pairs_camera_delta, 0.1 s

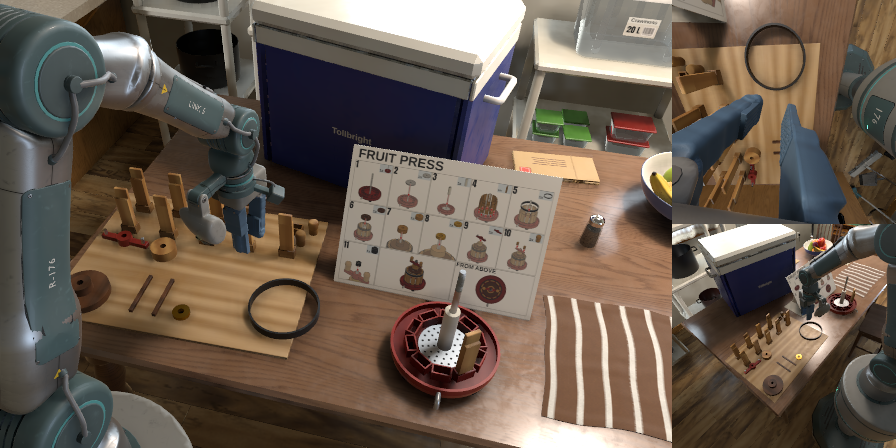R -170 36 1051, -1 74 67, -50 57 -65, 28. Base. Camera 1706, 2 -74 -67

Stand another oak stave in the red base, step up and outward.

position x=-42 y=-25 z=+46 rotation rx=+0.6 ry=-4.7 rz=-3.1 | base forward=+0 left=+0 turn_left=+0.0
